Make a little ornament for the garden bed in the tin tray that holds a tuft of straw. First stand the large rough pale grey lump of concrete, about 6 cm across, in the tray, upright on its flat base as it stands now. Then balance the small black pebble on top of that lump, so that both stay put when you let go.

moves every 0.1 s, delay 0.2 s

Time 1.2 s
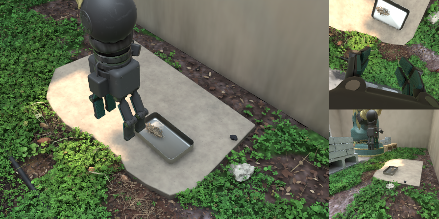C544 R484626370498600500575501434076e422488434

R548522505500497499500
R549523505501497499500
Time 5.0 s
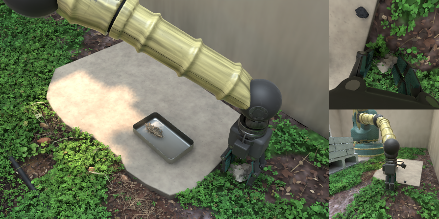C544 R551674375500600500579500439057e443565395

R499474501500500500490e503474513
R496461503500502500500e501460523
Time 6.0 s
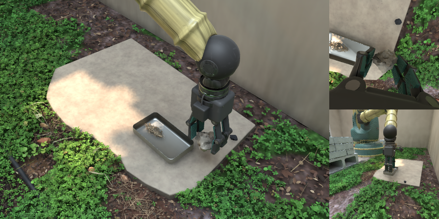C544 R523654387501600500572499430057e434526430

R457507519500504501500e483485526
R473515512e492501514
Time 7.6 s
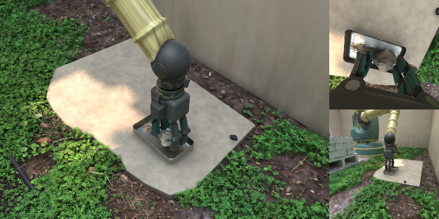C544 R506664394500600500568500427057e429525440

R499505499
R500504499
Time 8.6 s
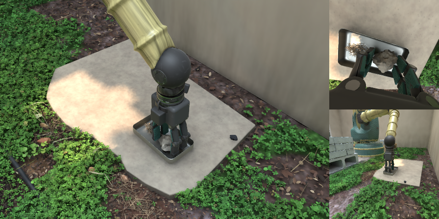C544 R505668394500600500568500427057e429528439

hold
hold
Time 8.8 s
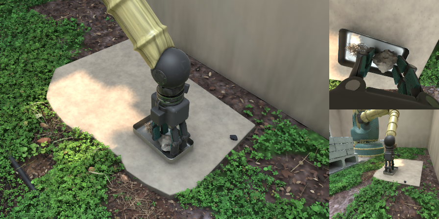C544 R505668394500600500568500427057e429528439

R501499500500500500510
R501499500500500500509
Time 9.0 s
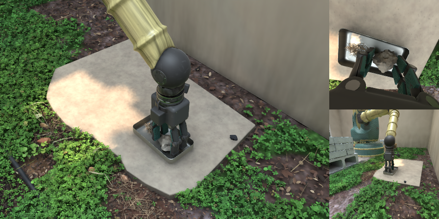C544 R505668394500600500568500427057e429528439

hold
hold
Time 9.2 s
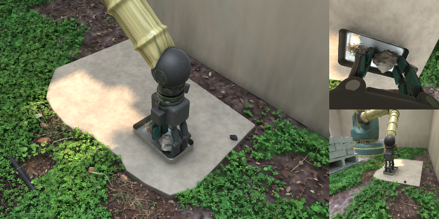C544 R506668394500600500568500427067e429528439

R499497500
R499490500
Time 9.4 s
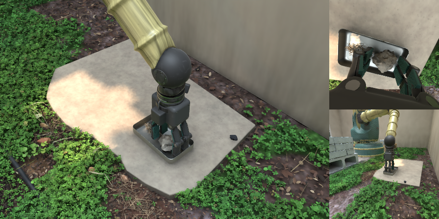C544 R506668394500600500568500427066e429528439

R501482500500498500500
R504474500500493500500
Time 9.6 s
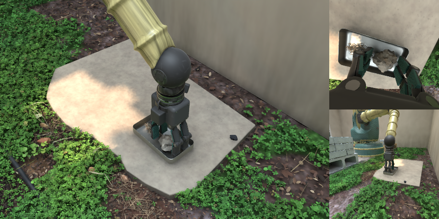C544 R505667394500600500568500427066e429527440

R510473501500485500500
R523477504499474500500
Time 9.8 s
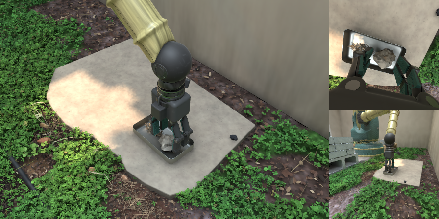C544 R506661394500600500571500430066e428523440

R534486505499465500500e510502484
R539496506500462500500e514509477
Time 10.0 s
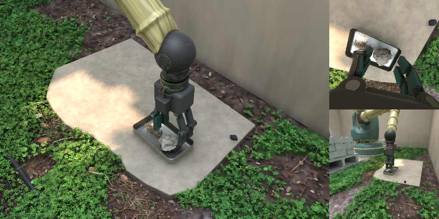C544 R511656395500600500583500444066e429521439

R541500506500462500500e516516474
R542501507500462500500
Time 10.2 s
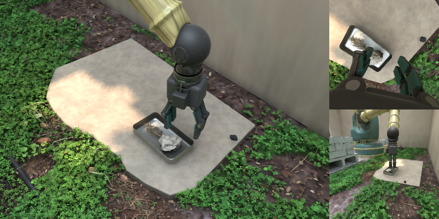C544 R519655396500600500595500470066e432523434

R543500507500462499500
R542501507500462499500
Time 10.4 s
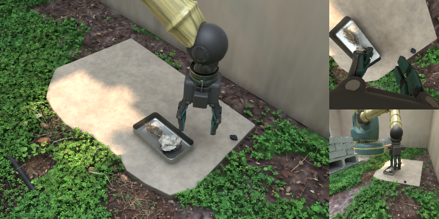C544 R528655398499600500600501498066e435528429

R539503507500462499500
R534506506501463499500
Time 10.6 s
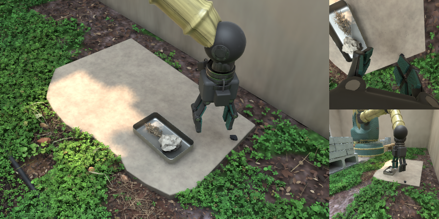C544 R537655399499600499596501527066e438534423

R527509504501468499500
R515514502501478499500
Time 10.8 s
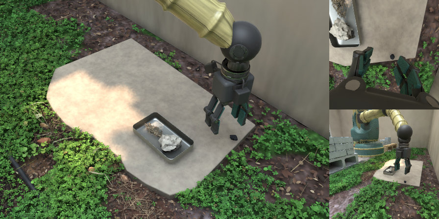C544 R545657401499600499585501553066e441541416

R506514501501488499500
R501507501500495499500
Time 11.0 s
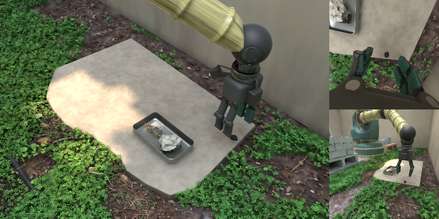C544 R549659401499600500574501567066e442547411

hold
hold
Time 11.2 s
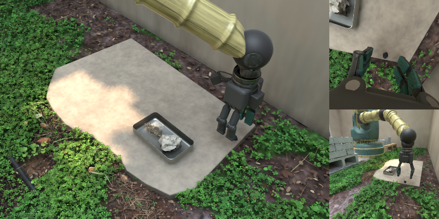C544 R549662401500600500571500570066e442549411

hold
R500500500
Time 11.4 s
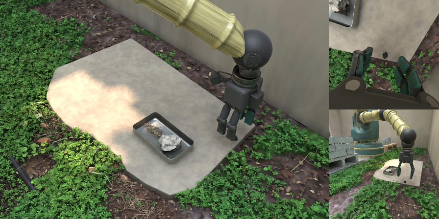C544 R549661401500600500571500570066e442549411

R500500500500500500469
R501507500
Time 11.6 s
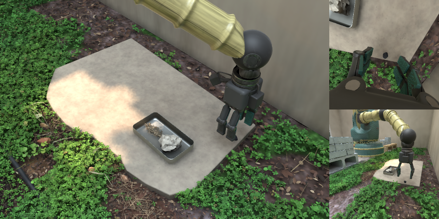C544 R549661401500600500571500570066e442549411

R502515501
R502519501
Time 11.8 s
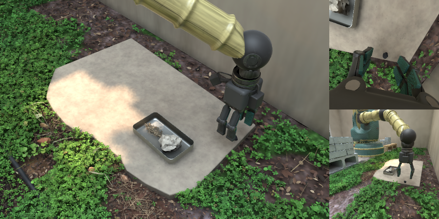C544 R549662401500600500571500570050e442551410

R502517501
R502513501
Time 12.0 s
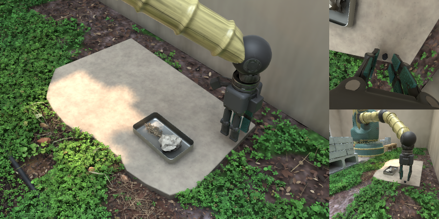C544 R550667402500600499571501570035e442556408

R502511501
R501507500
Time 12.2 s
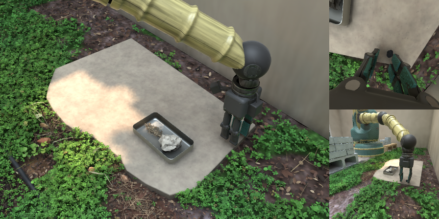C544 R550670402500600499571500570036e442560406

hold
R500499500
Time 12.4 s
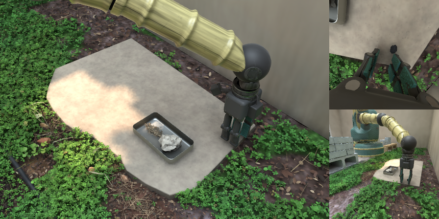C544 R550672402500600500571501570036e442562404

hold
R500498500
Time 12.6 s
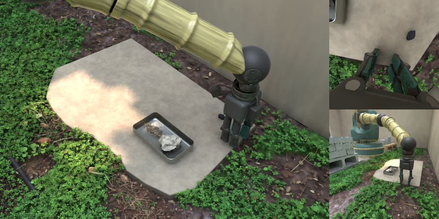C544 R551672402500600500571500570035e442562404

R500491501500501500500
R500482502500502500500e501478507
